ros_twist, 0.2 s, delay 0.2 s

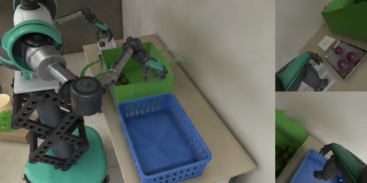R 487 -222 272, -1 -1 -100, 100 -1 -1, 58, tips 15 10 125, 24 83 125, 6 83 126, -10 41 66, -21 39 60. L 382 464 121, -4 2 -100, -97 25 4, 56, tips 15 -11 124, 24 -82 125, 6 -83 125, -10 -40 66, -21 -39 59. Base. Camera 146 -1065 990, 22 72 -66, 95 -30 0

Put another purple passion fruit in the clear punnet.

right_twist: {linear: {x: 0.000, y: 0.000, z: 0.000}, angular: {x: 0.00, y: 0.00, z: 0.00}}
right_gripper: {position: 0.058}
right_thumb: {thumb_x: 0.000, thumb_y: 0.000, thumb_z: 0.000}
right_index: {index_x: 0.000, index_y: 0.000, index_z: 0.000}
right_middle: {middle_x: 0.000, middle_y: 0.000, middle_z: 0.000}
right_ring: {ring_x: 0.000, ring_y: 0.000, ring_z: 0.000}
right_little: {little_x: 0.000, little_y: 0.000, little_z: 0.000}
left_twist: {linear: {x: -0.013, y: -0.143, z: -0.073}, angular: {x: -0.01, y: -0.04, z: 0.44}}
left_gripper: {position: 0.057}
left_thumb: {thumb_x: 0.000, thumb_y: 0.000, thumb_z: 0.000}
left_index: {index_x: 0.000, index_y: 0.000, index_z: 0.000}
left_middle: {middle_x: 0.000, middle_y: 0.000, middle_z: 0.000}
left_ring: {ring_x: 0.000, ring_y: 0.000, ring_z: 0.000}
left_little: {little_x: 0.000, little_y: 0.000, little_z: 0.000}
cmd_vel: {linear: {x: 0.000, y: 0.000}, angular: {z: 0.00}}
